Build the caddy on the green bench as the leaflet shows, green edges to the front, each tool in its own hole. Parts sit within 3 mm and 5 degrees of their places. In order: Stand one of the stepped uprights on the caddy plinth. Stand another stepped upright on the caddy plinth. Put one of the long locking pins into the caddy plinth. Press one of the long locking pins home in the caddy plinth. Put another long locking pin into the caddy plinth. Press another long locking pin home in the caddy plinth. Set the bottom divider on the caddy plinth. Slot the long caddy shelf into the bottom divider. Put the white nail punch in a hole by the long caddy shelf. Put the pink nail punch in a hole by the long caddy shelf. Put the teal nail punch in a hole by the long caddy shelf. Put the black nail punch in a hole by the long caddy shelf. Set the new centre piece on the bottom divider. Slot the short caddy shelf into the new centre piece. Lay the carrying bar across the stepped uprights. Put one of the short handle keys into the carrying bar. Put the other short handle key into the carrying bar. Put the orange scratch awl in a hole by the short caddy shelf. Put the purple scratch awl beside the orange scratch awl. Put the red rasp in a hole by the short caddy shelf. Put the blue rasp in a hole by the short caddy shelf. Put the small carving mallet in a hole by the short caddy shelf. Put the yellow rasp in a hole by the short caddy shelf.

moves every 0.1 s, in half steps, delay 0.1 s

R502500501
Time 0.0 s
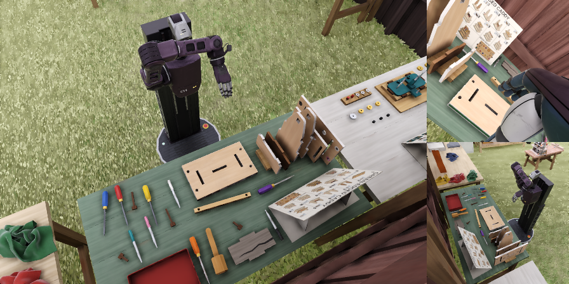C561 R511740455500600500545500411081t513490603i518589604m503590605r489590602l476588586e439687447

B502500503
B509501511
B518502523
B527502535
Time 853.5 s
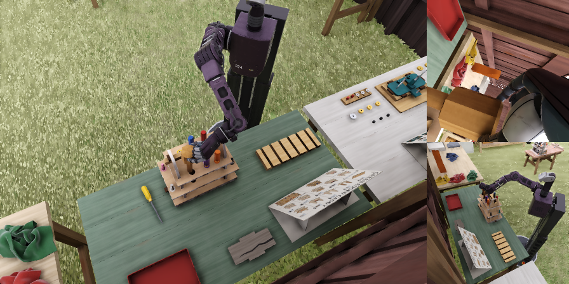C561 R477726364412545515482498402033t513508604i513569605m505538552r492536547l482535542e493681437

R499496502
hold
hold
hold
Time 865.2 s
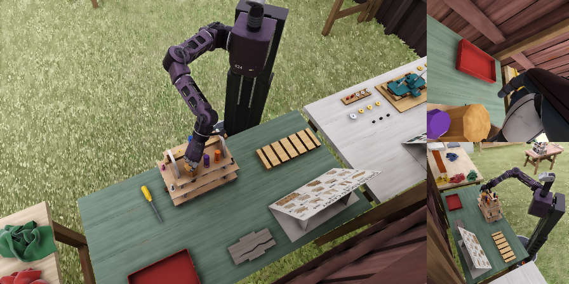C561 R478743364470595501481495402045t513500604i513579605m505536562r492534554l482532550e464687445

R508470502
R504488502
hold
R504498502
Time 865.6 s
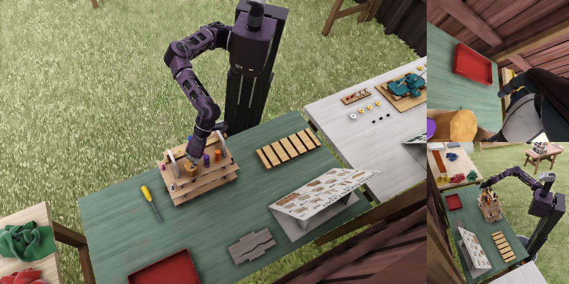C561 R479738364470596501481495402045t513500604i513579605m505536562r492534555l482533550e464685446

hold
hold
hold
R503500499
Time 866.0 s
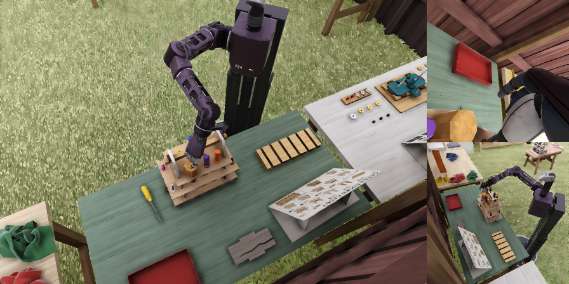C561 R479738364470595501481495402045t513500604i513579605m505536562r492534555l482533550e464685446

hold
hold
hold
hold
B502494506
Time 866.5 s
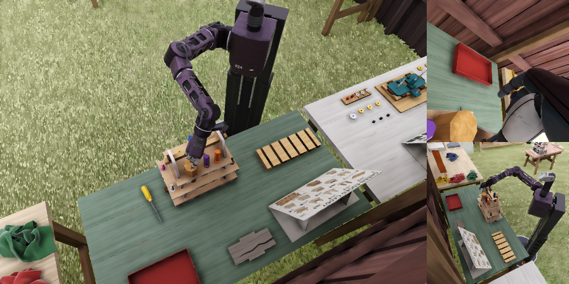C561 R479738364470595501481495402045t513500604i513579605m505536562r492534555l482533550e464685445

B505484516
B509472527
B513462536
B516454544
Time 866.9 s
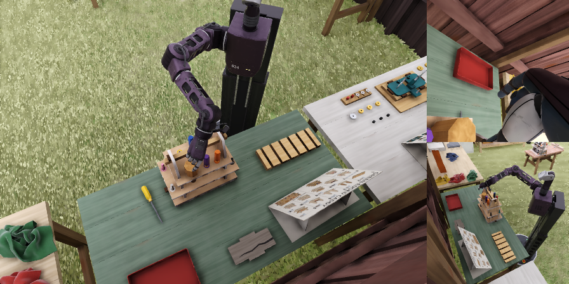C561 R479738360470595499488495401045t513500604i513579605m505536562r492534555l482533550e458685440

B519448551
R500500500 B521445555
B521443556
B521443556
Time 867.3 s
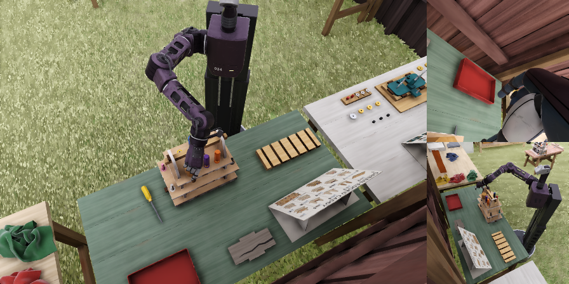C561 R479738349471595494506495400045t513500604i513579605m505536562r492534555l482533550e445685426

B520447553
B518452548
B514459541
B511469531
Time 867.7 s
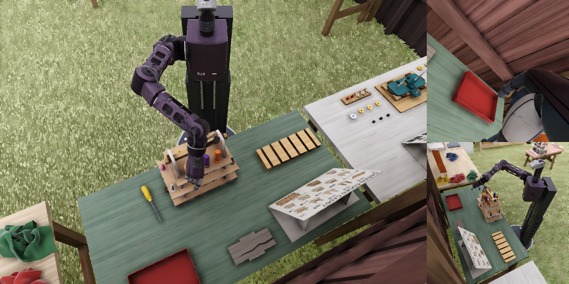C561 R480738341472596490519495402045t513500604i513579605m505536562r492534555l482533550e437685411

B507479520
B503490509
B500494506
B498488512
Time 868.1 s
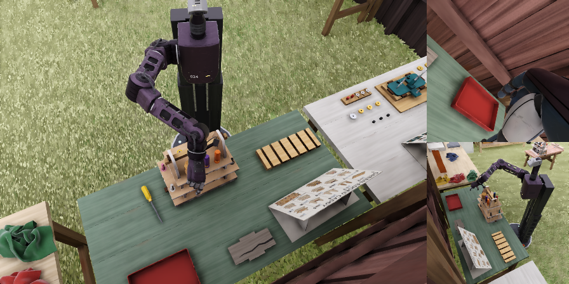C561 R482738339472595489523495403045t513500604i513579605m505536562r492534555l482533550e434685407

B498476522
B497465531
B497456539
B497449546
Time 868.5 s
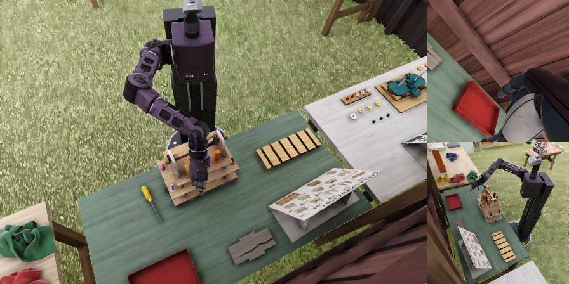C561 R482738339473595486531495405045t513500604i513579605m505536562r492534555l482533550e428685403

B497445550
B496442553
B496441554
B497442552
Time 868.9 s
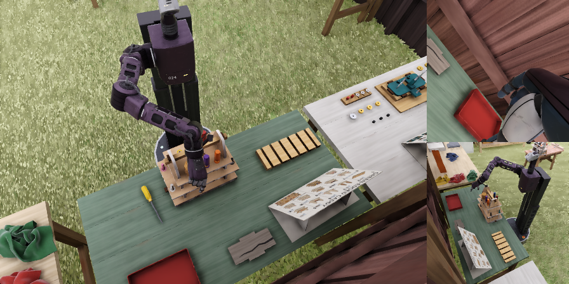C561 R482738340476595482546495411045t513500604i513579605m505536562r492534555l482533550e420685395

B497447548
B497454542
B497461535
B498471526
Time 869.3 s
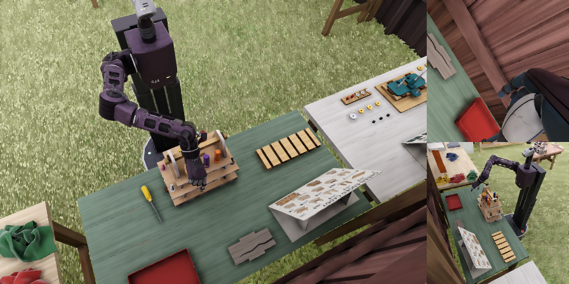C561 R481738340479596480557495418045t513500604i513579605m505536562r492534555l482533550e413685387

B498482517
hold
hold
hold
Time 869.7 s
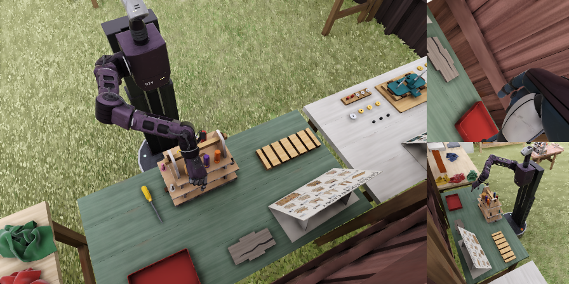C561 R482738341479595479559495420045t513500604i513579605m505536562r492534555l482533550e412685385

hold
hold
R483508494504490497500
R470520487509480496500
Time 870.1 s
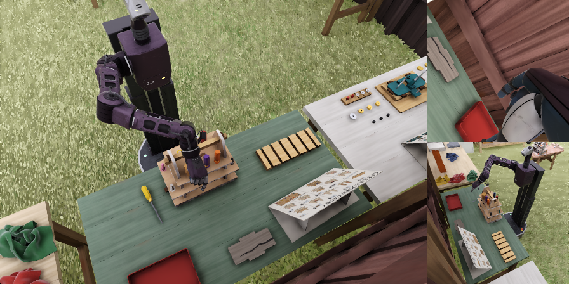C561 R481739341480596479561495421045t513500604i513579605m505536562r492534555l482533550e410686385

R458532481513472493500
R450540479514466494500
R445544484514464494500
R443548489513462496500
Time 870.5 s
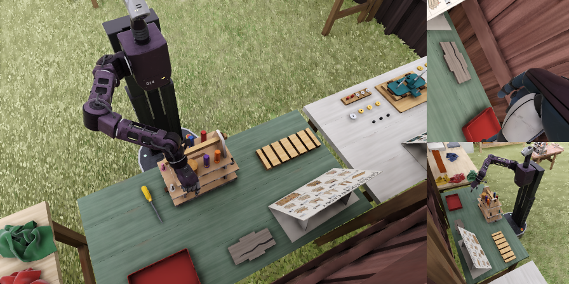C561 R472747336488598485577499436045t513500604i513579605m505536562r492534555l482533550e396692380

R442552496513462496500
R440554499513460497500t500505500i500495500
R438556503510460498500
R436558506510460498500t500510500i500490500
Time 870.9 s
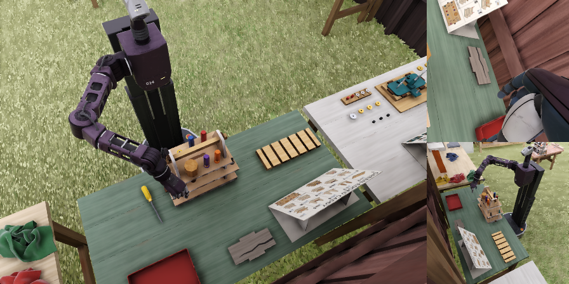C561 R458759336494599491592502462039t513504604i513574605m505536562r492534555l482533550e383702379

R436562513509460500500t500504500i500496500e449546504
R435562514509460500500t500508500i500492500m500500498r500500498l500500499
R433564518507460499500t500503500i500496500m500501500r500500501l501500500
R432566520507460499500t500503500m500500501r500500501
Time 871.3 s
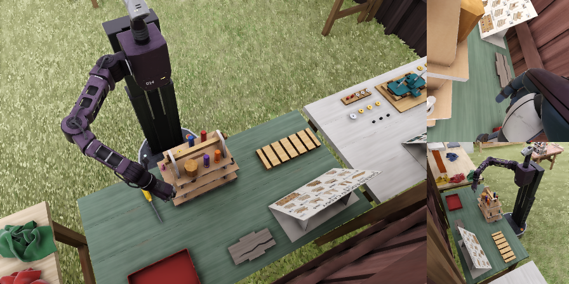C561 R447770338496600495599503485028t513511604i513567605m505537561r492534555l482533549e373712380

R428570522504460500500t500503500i500496500m500500501r500500501
R428570524504458500500t500509499i500490499m500500498r500500498l500501499
R426572528504458500500t500501500i500501500m500501500r499500500l499500500
R428574529503458499500t500498500m500500501r500500501l500500501
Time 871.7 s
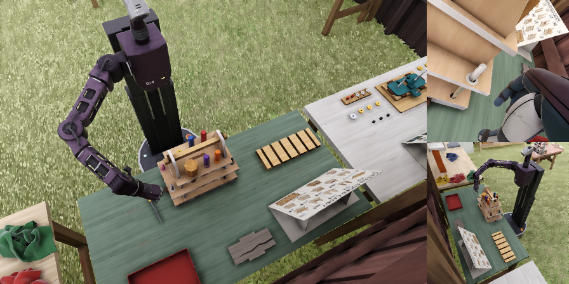C561 R432785343498600498599503514020t513516604i513561605m505537561r492534555l482533549e366722383

R427574530503460499500r500500501l500500501e479536514
R424576531503460499500e485534513
R420572534503464499500
R417566537501470498500
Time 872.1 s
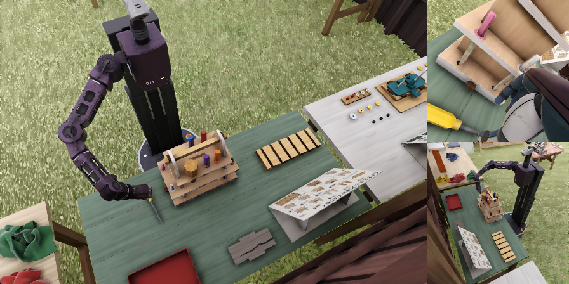C561 R417800349499600499592501539026t513513604i513566605m505537563r492534556l482533550e362729386

R425554534501476498500
R442540527501482498500
R470522516
hold
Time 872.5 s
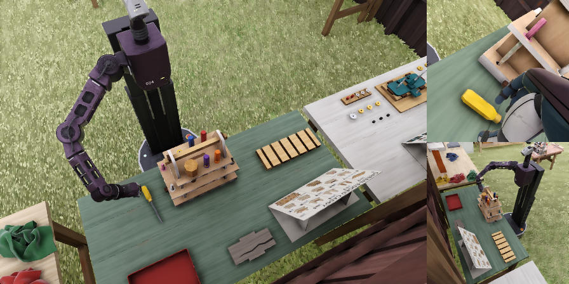C561 R404809354501600500586499551026t513513604i513566605m505537563r492534556l482533550e357733389

hold
R501500503
hold
R508506511
R521518524499498502500
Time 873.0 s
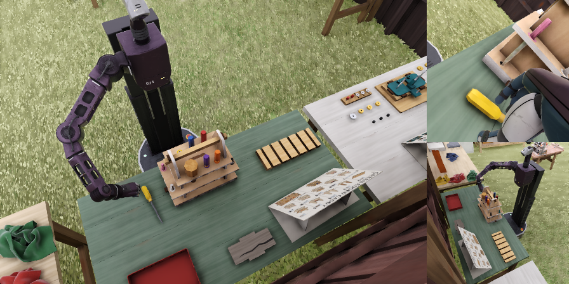C561 R405809354501600500586499551026t513513604i513566605m505537563r492534556l482533550e357733390

R532530534
R538534541501498503500
R533536537
R526536529500498500500e514514498
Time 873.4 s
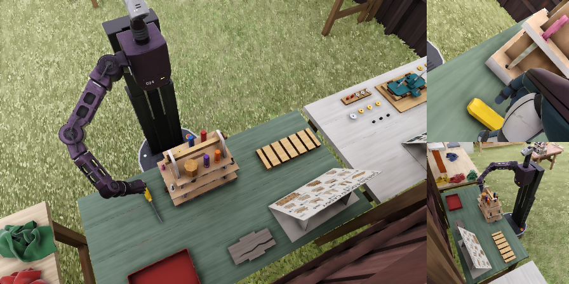C561 R411816361499600500585501552026t513513604i513566605m505537563r492534556l482533550e359737390

R516534517
R507530508
R502526505
R501524503
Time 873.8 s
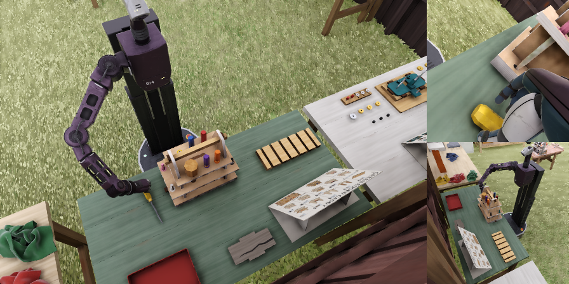C561 R413823363499600500585500553026t513513604i513566605m505537563r492534556l482533550e362740390

R501516503
R501508503
hold
hold
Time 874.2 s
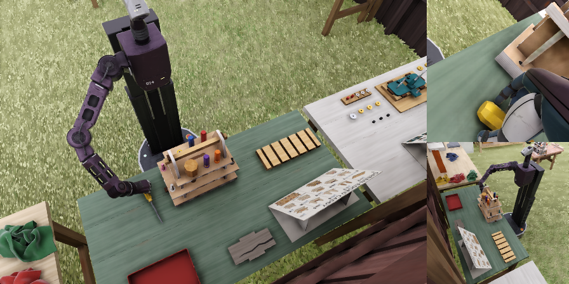C561 R413825363499600500585500553026t513513604i513566605m505537563r492534556l482533550e363741390

Rt500505500i500495500
hold
Rt500505500i500495500
Rt500504500i500495500
Rt500504500i500495500
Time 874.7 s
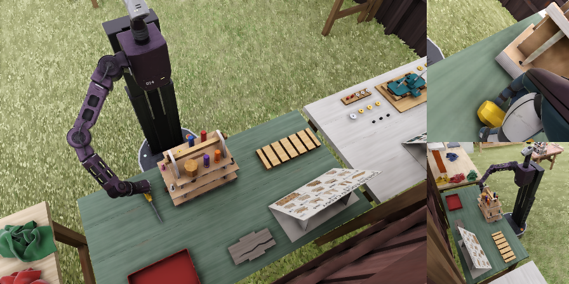C561 R413825363499600500585500553018t513518604i513560605m505537563r492534556l482533550e363741390

Rt500504500i500495500
Rt500504500i500495500
Rt500504500i500495500
Rt500501499i500498499
Rt500505499i500493498m500500498r500500498l500500499
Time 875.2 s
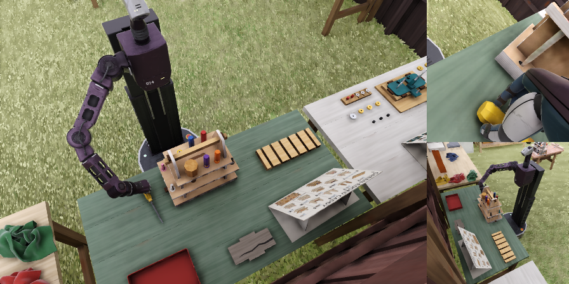C561 R413825363499600500585500553012t513521605i513556606m505537563r492534556l482533550e363741390

Rt500506499m500500497l501500498
Rt501507499r500500497
R502496501t501508498m500500497l501500498
R503478499498500499500i501494498r500500498l500500498
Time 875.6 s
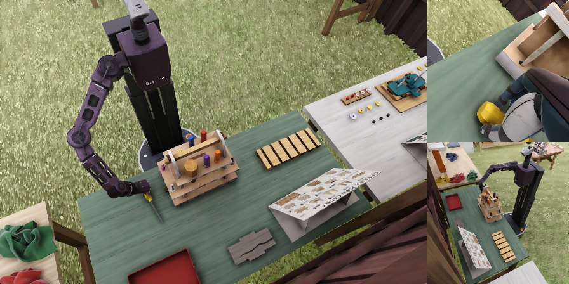C561 R413825363499600500585500553012t513522604i512555605m505537559r492534553l483533548e363741390

R504456497496500498500i501493498m500500497r500500498l500500498
R507436495493500496500
R508424493490500493500t500506499m500500497r500500498l500501498
R509420491487500491500e466454501
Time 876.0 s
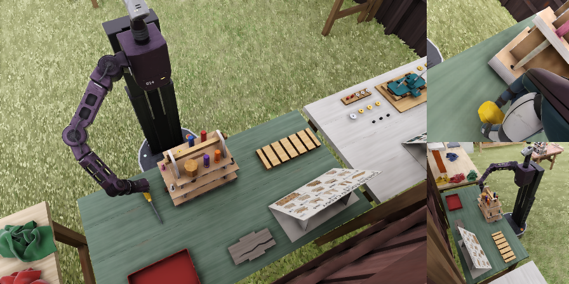C561 R414816362501600496585501553011t513522604i513555605m505537557r492534551l482533546e357735390

R510420489487500491500
R511420487487500491500
R511422487487500491500r500501499
R512424486485500490500
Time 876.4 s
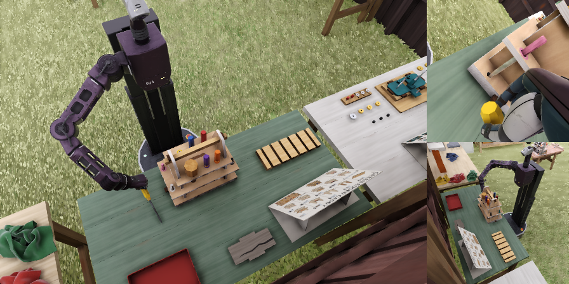C561 R416798359508599486585501552012t513522604i513555605m505537555r492534550l482534545e351727391

R513426484483498489500
R515428483483500489500
R515432483483500489500
R516432481481500488500
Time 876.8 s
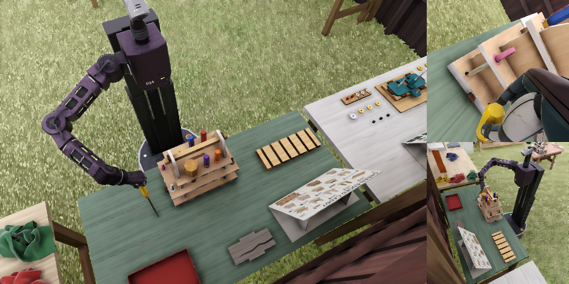C561 R418785355514596476585501553012t513521604i513555605m505537555r492535549l482534545e347722393

R514436480479500487500
R514438480481500488500e488478505
R513448484485500490500
R509466491490500493500
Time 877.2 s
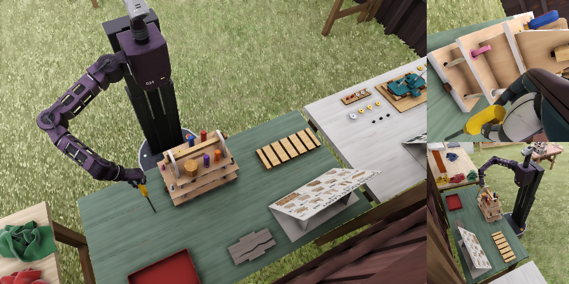C561 R421773350522591464585501552012t513521604i513555605m505537555r492535549l482534545e345718394

hold
hold
hold
hold
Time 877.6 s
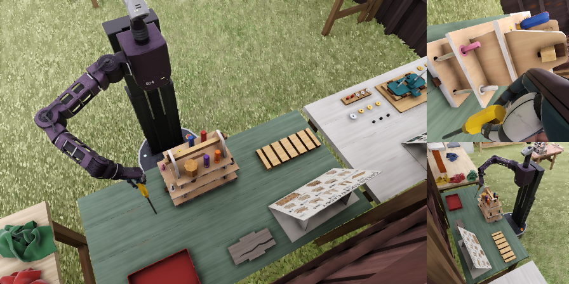C561 R422770349524589461585500553012t513521604i513555605m505537555r492535549l482534545e344718394

hold
R502500501
hold
hold
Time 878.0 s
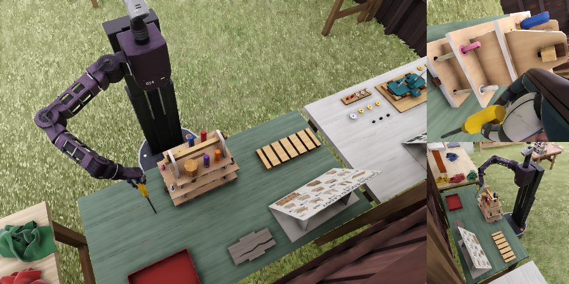C561 R422770349524589461585500553012t513521604i513555605m505537555r492535549l482534545e344718394

hold
R513478513504502502500t500511497i502490497r500501499l500501499
R527454527506506505500t500512497i502489497m500501499
R536428540510512507500r500501499l500501499
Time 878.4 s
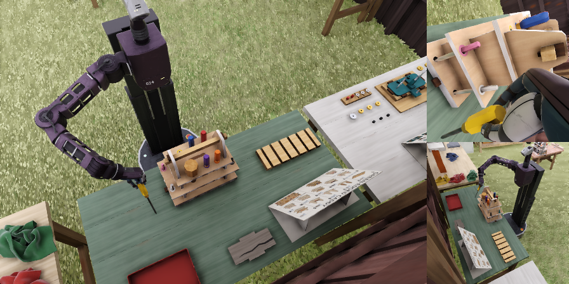C561 R424766351522590463586500551011t512522604i513555605m505537555r492535548l482535544e345717394

R537416552513514506500m500501498r499501499l500500499
R533408559513516506500
R530408562513516506500
R524408564513516504500e505460498
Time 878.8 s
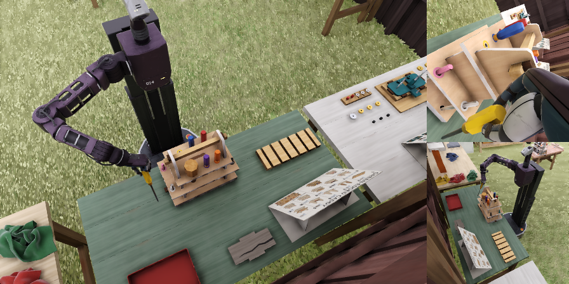C561 R430751361515593467590501543012t512522604i513555605m505538553r491536548l482535543e346711393

R521410566515516505500
R516412571513516504500
R515412572513516504500
R516412571513518504500
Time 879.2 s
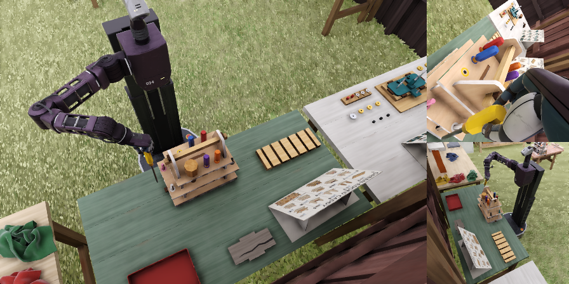C561 R433733374508596474595500532012t512522604i513555605m505538553r491536548l482535543e347703392

R521412569513520504500
R535418564516524504500
R552426557519526503500e550442485
R572442543520530501500t502512497r500500499e568442480
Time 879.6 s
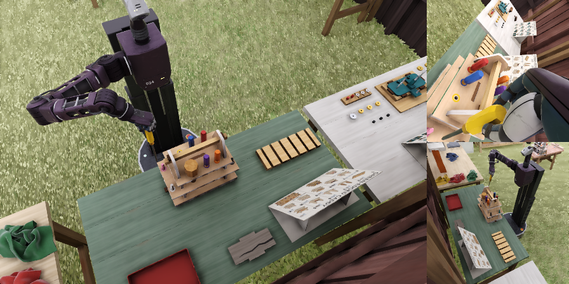C561 R438716387503599483598500518012t512522604i513555605m505538553r491536548l482535543e354693390

R588464526520532501500e580448479
R594496504518530500500
R585524487513524500500
R557546479507514499500
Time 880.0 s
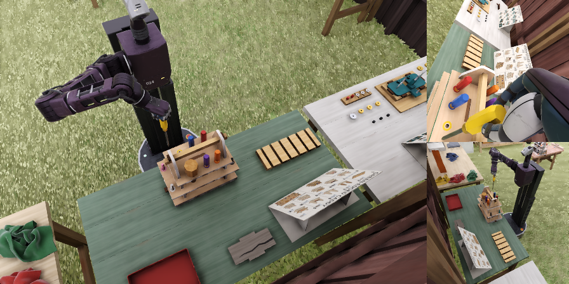C561 R455711391499600496600500497012t512522604i513555605m505538553r491536547l481535543e370685385

R527554482
R507538490
hold
hold
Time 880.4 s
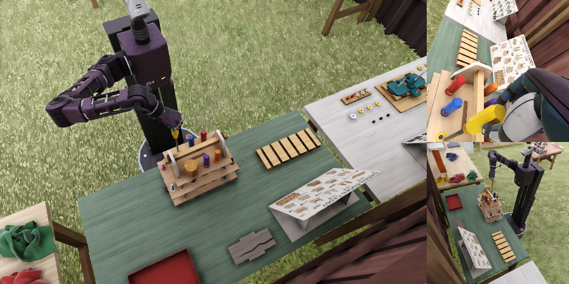C561 R460720388500600498600500493012t512522604i513555605m505538553r491536547l481535543e372689384

hold
hold
R501500503
R504502506
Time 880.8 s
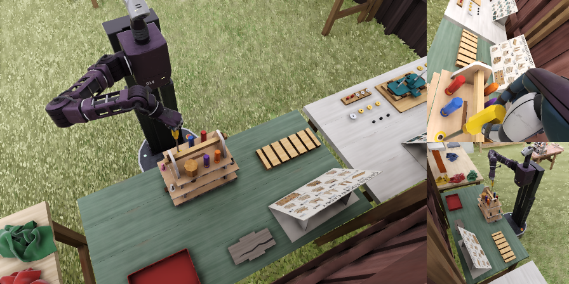C561 R461720388500600498600500493012t512522604i513555605m505538553r491536547l481535543e372689384

R504506509
R506506510
R506506510500502500500
R506506510
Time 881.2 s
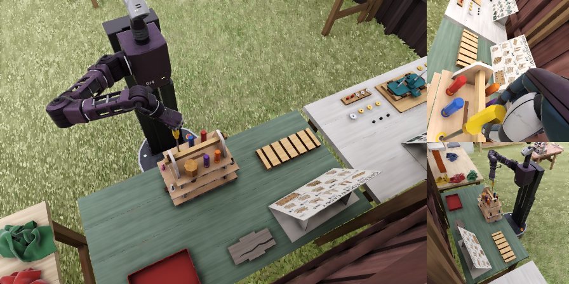C561 R461721389500600498600500493012t512522604i513555605m505538553r491536547l481535543e373689383

R505508507
R502510505
R501510503
R501510503
